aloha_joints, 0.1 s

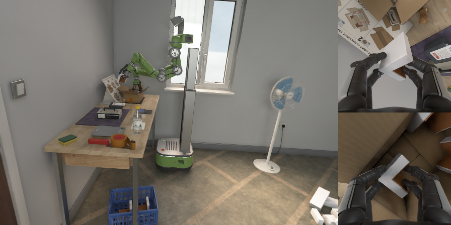R joints -13 -7 56 51 51 -128 18, 489 -81 87, -7 8 -99, 75 66 0, 34, tips 19 -25 146, 18 25 146, -18 25 147, -18 -26 146. L joints 0 -13 62 83 39 -116 -9, 599 198 312, 62 0 -79, -53 74 -41, 31, tips 18 22 146, 18 -25 146, -18 -23 146, -18 25 146. Torso joints 790. Base. Camera 122 2229 657, -1 -95 -33, -100 -1 6
[0.000, -0.224, 1.086, 1.457, 0.678, -2.029, -0.157, 0.25, 0.018, 0.022, 0.146, 0.018, -0.025, 0.146, -0.018, -0.023, 0.146, -0.018, 0.025, 0.146, -0.224, -0.127, 0.978, 0.882, 0.893, -2.235, 0.319, 0.27, 0.019, -0.025, 0.146, 0.018, 0.025, 0.146, -0.018, 0.025, 0.147, -0.018, -0.026, 0.146, 0.790, 0.000, 0.000, 0.000]

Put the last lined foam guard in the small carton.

[0.000, -0.225, 1.087, 1.458, 0.678, -2.029, -0.157, 0.13, 0.018, 0.016, 0.144, 0.018, -0.014, 0.144, -0.018, -0.014, 0.143, -0.018, 0.015, 0.144, -0.227, -0.140, 1.047, 0.866, 0.938, -2.302, 0.370, 0.32, 0.019, -0.029, 0.146, 0.018, 0.029, 0.146, -0.018, 0.029, 0.147, -0.018, -0.030, 0.146, 0.790, 0.000, 0.000, 0.000]
